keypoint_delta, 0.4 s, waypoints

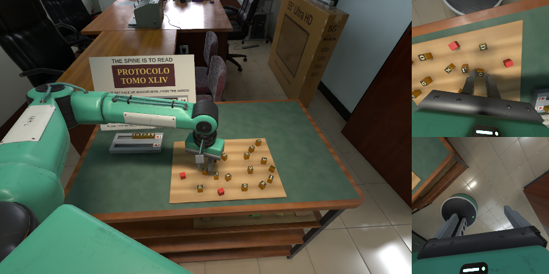R 522 278 61, 0 100 0, 91 0 -42, 110. L -6 542 407, -1 100 0, -95 0 31, 26. Base. Head 25 45. Camera 603, 0 71 71, 100 0 0

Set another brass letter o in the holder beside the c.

R500500500500500500500500500 L500528497499500500499500500 B500500500
